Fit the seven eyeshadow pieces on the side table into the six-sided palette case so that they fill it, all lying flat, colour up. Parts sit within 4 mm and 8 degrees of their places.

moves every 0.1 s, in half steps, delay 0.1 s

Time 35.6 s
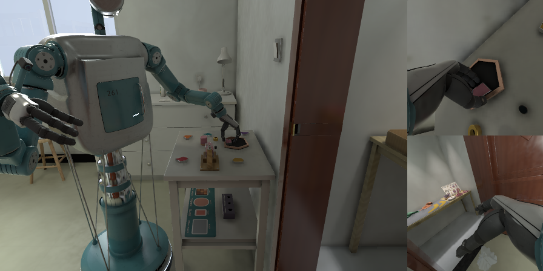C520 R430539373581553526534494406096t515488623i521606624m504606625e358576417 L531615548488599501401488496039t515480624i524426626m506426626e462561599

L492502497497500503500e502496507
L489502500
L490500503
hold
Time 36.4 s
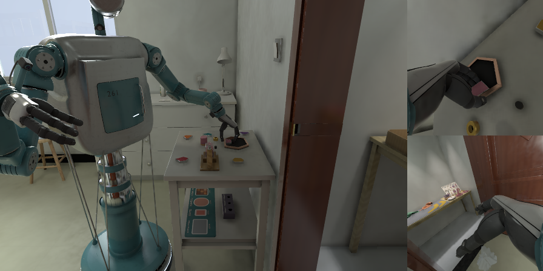C520 R430539373581553526534494406096t515488623i521606624m504606625e358577417 L529616547487599500401487496039t515480624i524426626m506426625e461560601

hold
hold
hold
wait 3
L502490501500498500500t500505500i500495500m501496501
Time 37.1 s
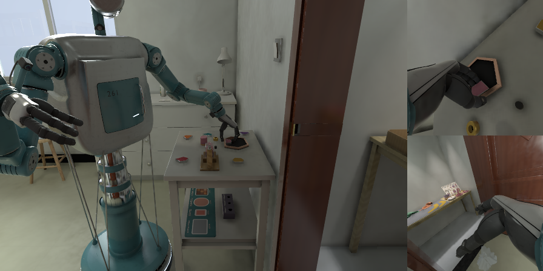C520 R430539373581553526534494406096t515488623i521606624m504606625e358577417 L529616547487599500401487496039t515480624i524426626m506426625e461560601

L503480503501496496500t500510500i500489500m501488501
L507474509501490492500t500512500i500488500m500486500
L511476517502484488500m500491500
L513478522502478484500
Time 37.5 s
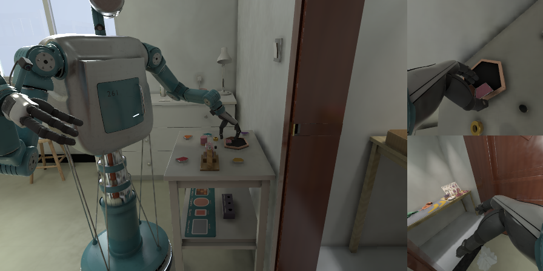C520 R430539373581553526534494406096t515488623i521606624m504606625e358577417 L531612549491600500401491491060t515490624i524416626m507414626e461560601

L518480526503472480500
L520484527503470480500
L521486529502468482500
L522490532500468483500
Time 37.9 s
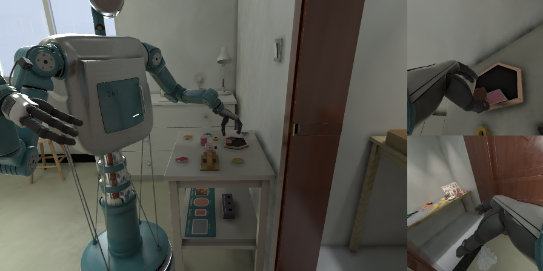C520 R430539373581553526534494406096t515488623i521606624m504606625e358577417 L535608554504600501404505471064t515492624i524414626m507413626e458562600

L524492532499466485500
L524492532499466487500
L524494532496464488500
L526496533495464490500e510512478
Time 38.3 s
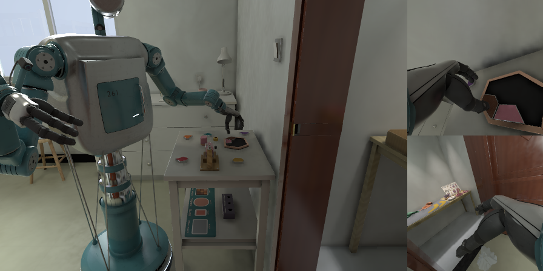C520 R430539373581553526534494406096t515488623i521606624m504606625e358577417 L540606561515599502415514449064t515493624i524414626m507413626e456566596

L528498534496464494500
L530498534494464498500
L530500534493464502500
L528502534494466504500
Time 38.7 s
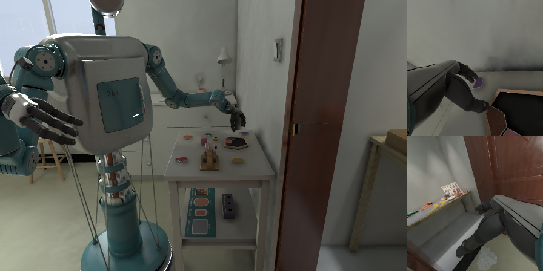C520 R430539373581553526534494406096t515488623i521606624m504606625e358577417 L546605568517598502432513428064t515493624i524414626m507413626e459569591

L528504534495466507500
L528506534495466509500
L529506532494466511500
L529510532494466515500
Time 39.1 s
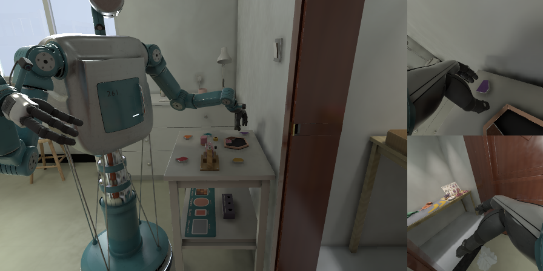C520 R430539373581553526534494406096t515488623i521606624m504606625e358577417 L552606575512599501452507413064t515493624i524414626m507413626e467570584

L528514529496468516500
L520514522500478513500
L512512513499486508500
L506510507500492504500
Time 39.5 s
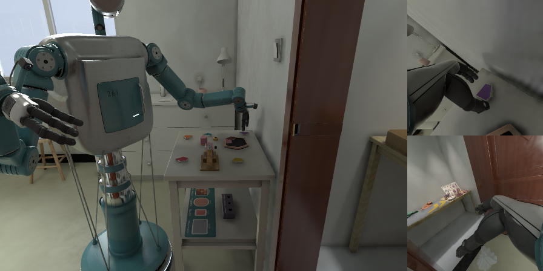C520 R430539373581553526534494406096t515488623i521606624m504606625e358577417 L557609581501600500469501405064t515493624i524414626m507413626e477567577

L501508503
hold
L500502500
hold
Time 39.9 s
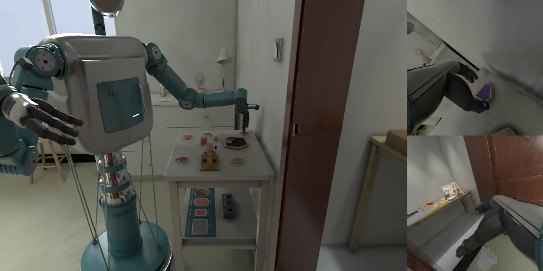C520 R430539373581553526534494406096t515488623i521606624m504606625e358577417 L557610581500600500472500404064t515493624i524414626m507413626e479567576

hold
hold
L499514502t500494500i500503500m500505500
L499530502
L499534502i500503500m500505500
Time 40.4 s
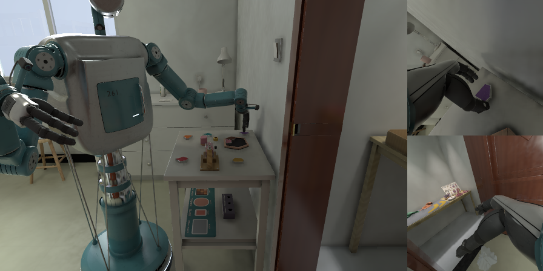C520 R430539373581553526534494406096t515488623i521606624m504606625e358577417 L557611581500600500472500404063t515492624i524414626m507414626e479567576

L500528500t500496500i500504500m500506500
L500518500t500496500m500506500
L501510498i500504500m500506500
L500504500t500496500i500505500m500506500
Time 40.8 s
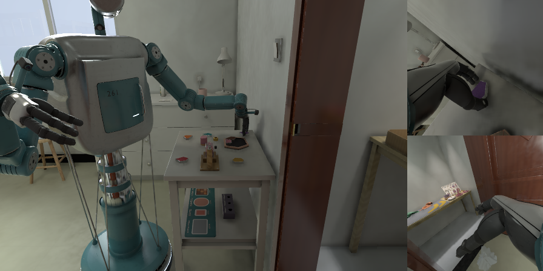C520 R430539373581553526534494406096t515488623i521606624m504606625e358577417 L557617582500600500472500404051t516486624i524419626m507421626e478568574

Lt500496500i500505500m500506500
Li500506500m500506500
Lt499496500i500506500m500506500
Lt499496500i500507500m500506500
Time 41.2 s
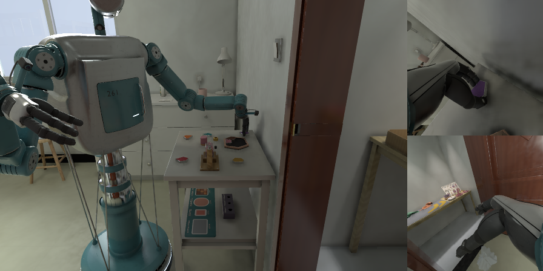C520 R430539373581553526534494406096t515488623i521606624m504606625e358577417 L557618581500600500472500404040t516481624i524424626m507428626e478568574

Lt500499500i500507500m500506500
Lt500498500i500502500m500502499
Lt501491499i500503499m499504498
Lt501485497i499504498m499505497
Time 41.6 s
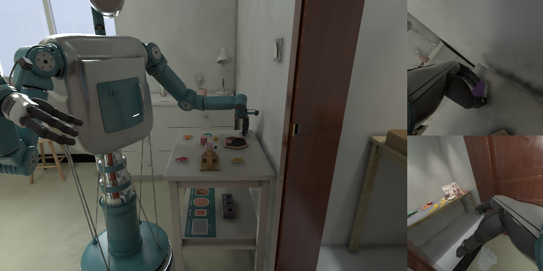C520 R430539373581553526534494406096t515488623i521606624m504606625e358577417 L557618582500600500472500404036t515482625i524430626m507433626e478568574

Lt502484497i499506498
Lt501484497i499508499m500508498
Li499508499
hold
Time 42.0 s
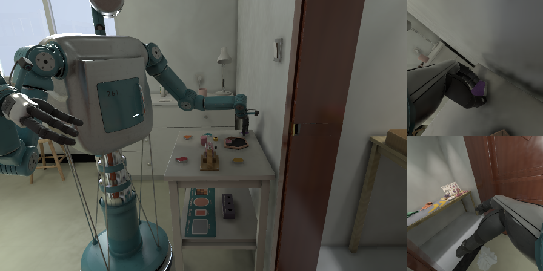C520 R430539373581553526534494406096t515488623i521606624m504606625e358577417 L557618582500600500472500404034t515479624i524429626m506432625e478568574

L501496498
L499490497500502500500
L499484497500506500500
L497482497500512500500
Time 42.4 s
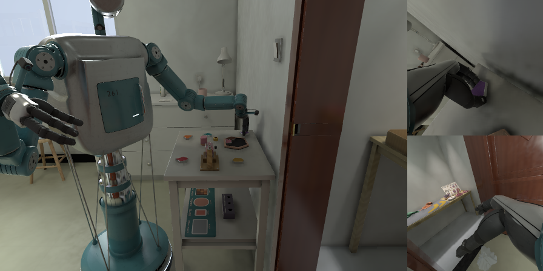C520 R430539373581553526534494406096t515488623i521606624m504606625e358577417 L557617581500600500471500404034t515480625i523429626m507432626e478568574

L495480492500520500500e486496527
L492480486500530500500
L491480484500538500500
L492482482499540502500
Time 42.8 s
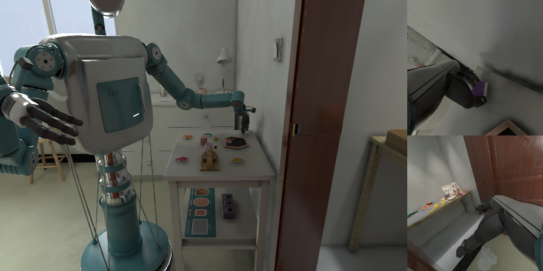C520 R430539373581553526534494406096t515488623i521606624m504606625e358576417 L556613580500600501458501409034t515480625i523429626m507432626e475567579

L491484484499540502500
L491488484498540499500
L489490483498540499500
L489490483500538500500
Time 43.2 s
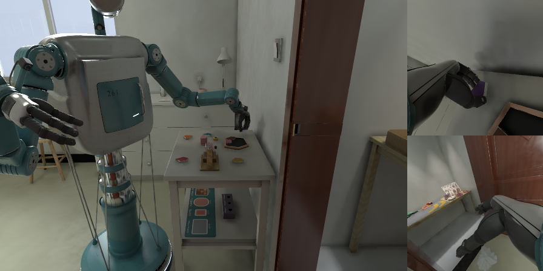C520 R430539373581553526534494406096t515488623i521606624m504606625e358576417 L554610576500600500433500425034t515480625i523429626m507432626e470566586

L492492482500540500500
L492494482500540500500
L491494484500540500500
L491494484500538500500e488478534
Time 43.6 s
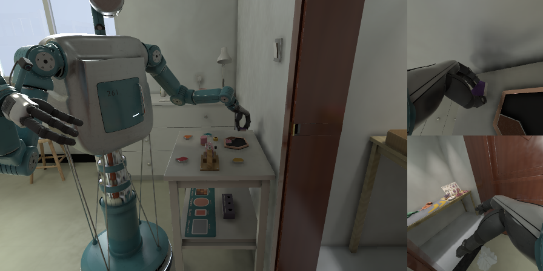C520 R430539373581553526534494406096t515488623i521606624m504606625e358576417 L552608572500600500413500451034t515480625i523429626m507432626e465564594

L491494484497538501500
L490496481497540501500
L490496481500540500500
L491496484500540500500
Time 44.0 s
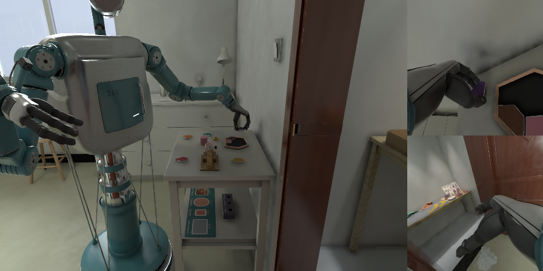C520 R430539373581553526534494406096t515488623i521606624m504606625e358576417 L550607568500600500404500474034t515480625i523429626m507432626e463560600

L491496484500540500500
L491496484500540500500
L490496481498540499500
L490498481497538501500
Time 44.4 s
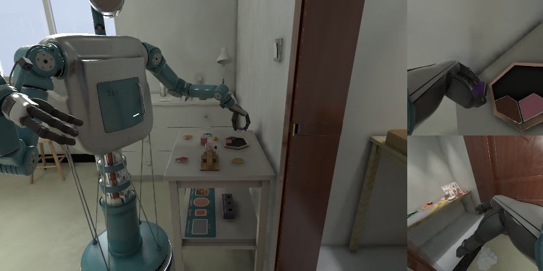C520 R430539373581553526534494406096t515488623i521606624m504606625e358576417 L548606564500600501400500506034t515480625i523429626m507432626e462553606

L491498484500538500500
L491498484500540500500
L491498484500540500500
L491500484499540502500
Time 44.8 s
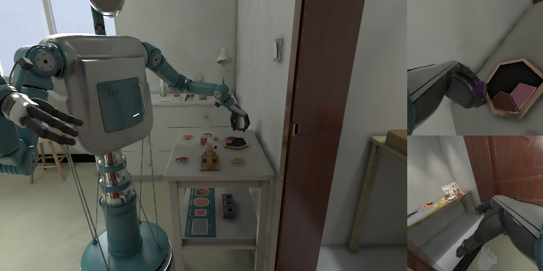C520 R430539373581553526534494406096t515488623i521606624m504606625e358576417 L546606561500600500406500534034t515480625i523429626m507432626e464547610

L492500482499540502500
L490500481498540499500
L489498483498538499500
L491498484500538500500
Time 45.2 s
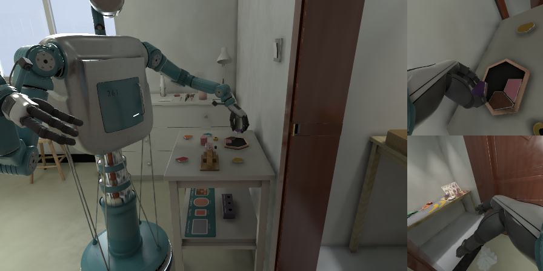C520 R430539373581553526534494406096t515488623i521606624m504606625e358576417 L544606557500600500418500557034t515480625i523429626m507432626e467542611

L492500482500540500500
L492500482500540500500
L489502483500540500500
L489502483500540500500
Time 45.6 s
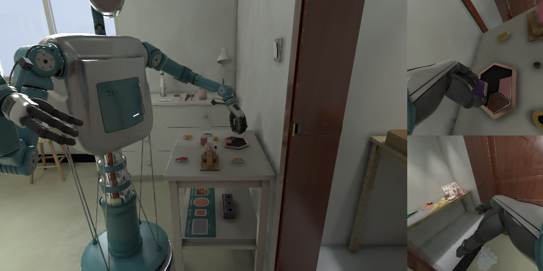C520 R430539373581553526534494406096t515488623i521606624m504606625e358576417 L542606554500600500437500578034t515480625i523429626m507432626e471538611

L490502481499540502500
L492502482499540502500
L492502482500540500500
L490502481500540500500
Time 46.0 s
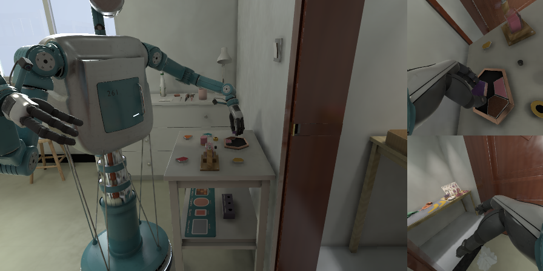C520 R430539373581553526534494406096t515488623i521606624m504606625e358576417 L540606550499600500462500592034t515480625i523429626m507432626e474540608

L490502481500540500500
L491504484500540500500
L491504484500540500500
L492504482500540500500
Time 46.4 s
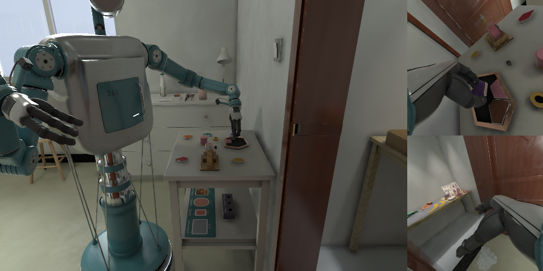C520 R430539373581553526534494406096t515488623i521606624m504606625e358576417 L538607547500600500490500600034t515480625i523429626m507432626e478544603

L490504481500540500500
L490506481500540500500
L489508483500540500500
L492508482500538500500
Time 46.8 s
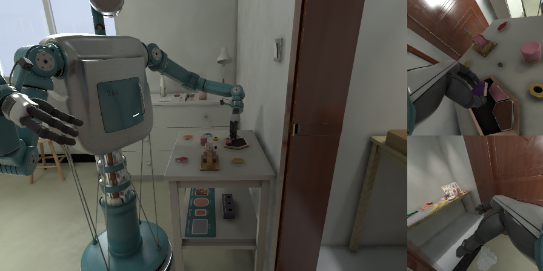C520 R430539373581553526534494406096t515488623i521606624m504606625e358576417 L536608543500600500519500598034t515480625i523429626m507432626e482547597

L492510482500538500500
L492514482500540500500
L490516486500534500500
L493514489502526501500
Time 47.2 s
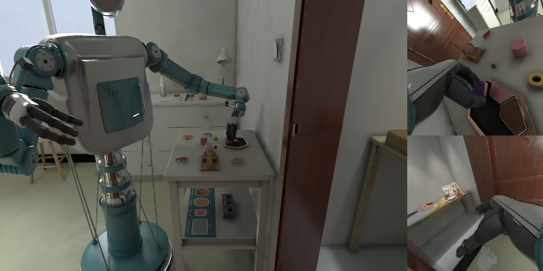C520 R430539373581553526534494406096t515488623i521606624m504606625e358576417 L534610539500600499546501589034t515480625i523429626m507432626e487550589

L496512494502516501500
L500510496500508500500
L499510497
hold
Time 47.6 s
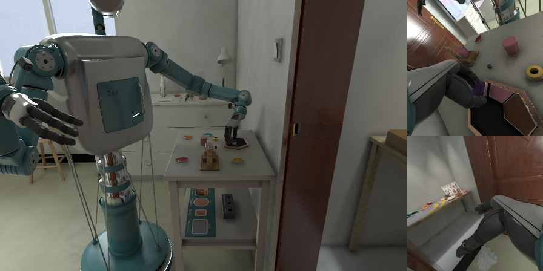C520 R430539373581553526534494406096t515488623i521606624m504606625e358576417 L533613537499600500558500581034t515480625i523429626m507432626e489551585

L500500500500500500500
hold
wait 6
L502502501
L501506503497500501500
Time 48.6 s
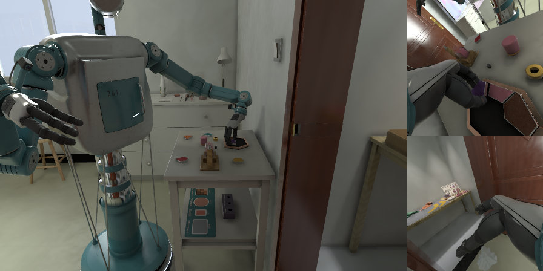C520 R430539373581553526534494406096t515488623i521606624m504606625e358576417 L533613537499600500558500581034t515480625i523429626m507432626e489551585

L503510503492500505500
L502512505486500510500
L501510503486500510500
L499508502489500507500
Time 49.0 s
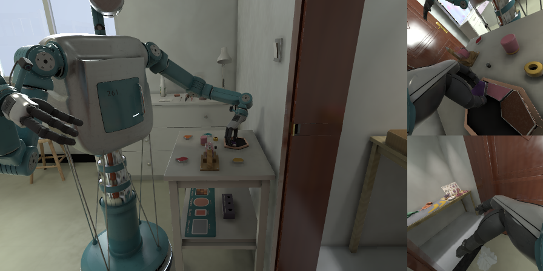C520 R430539373581553526534494406096t515488623i521606624m504606625e358576417 L533615538495600493558509581034t515480625i523429626m507432626e490552583

L499502502
hold
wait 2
Lt500493499i500504499m500504499
Lt500501500i500501500m500501500
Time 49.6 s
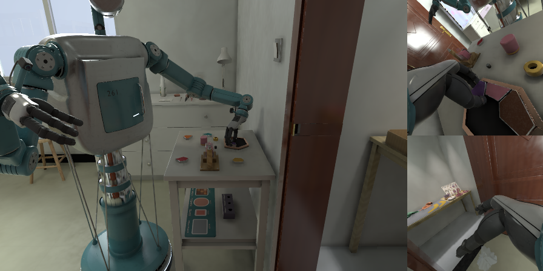C520 R430539373581553526534494406096t515488623i521606624m504606625e358576417 L533616538493599489558513581034t515480625i523429626m507432626e490553581

Li500499500m500499500
Lt500501500i500498500m500498500
Lt500501500i500497500m500497500
L500502500t500502500i500497500m500496500
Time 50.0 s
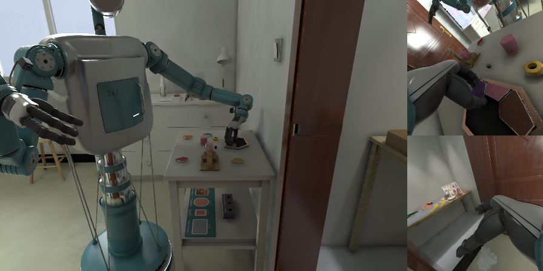C520 R430539373581553526534494406096t515488623i521606624m504606625e358576417 L533616538493599489558513581037t515482625i524428626m507431626e490553581

Lt500505500i500494500m500489500
Lt500503500m500489500
Li500497499m500492499
Lm500499499
